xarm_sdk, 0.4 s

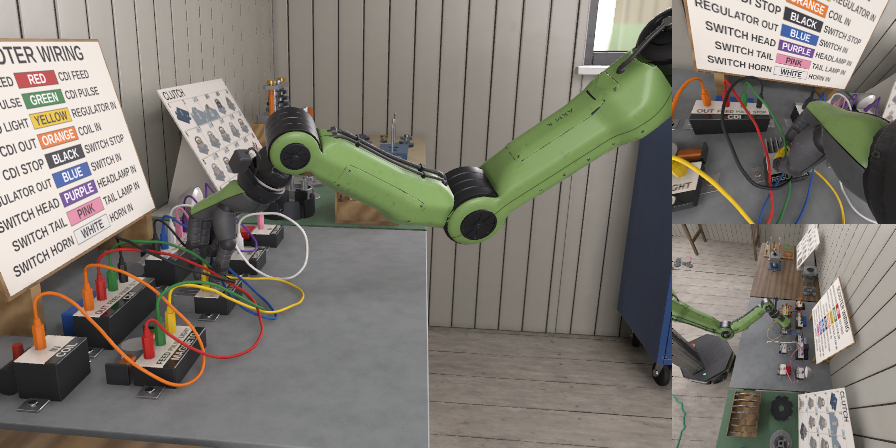R 636 -455 53, 24 9 -97, 36 -93 0, 8, tips 15 30 125, 15 63 125, 6 44 74, -10 40 66. Base. Camera 882 338 358, -47 -84 -28, -87 49 0
arm.set_servo_cartesian([635.5, -454.7, 52.9, -180.0, -15.0, 21.2])
arm.set_gripper_position(71)
arm.move_thumb(15.0, 30.5, 124.8)
arm.move_index(15.4, 63.2, 125.5)
arm.move_middle(6.4, 43.8, 74.5)
arm.move_ring(-9.9, 39.8, 66.1)
base.move(0.0, 0.0, 0.0)

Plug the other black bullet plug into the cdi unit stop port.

arm.set_servo_cartesian([636.8, -454.7, 50.8, -180.0, -14.9, 21.1])
arm.set_gripper_position(3)
arm.move_thumb(15.0, 36.5, 124.8)
arm.move_index(15.9, 57.8, 125.5)
arm.move_middle(6.4, 43.7, 73.9)
arm.move_ring(-9.9, 40.8, 66.1)
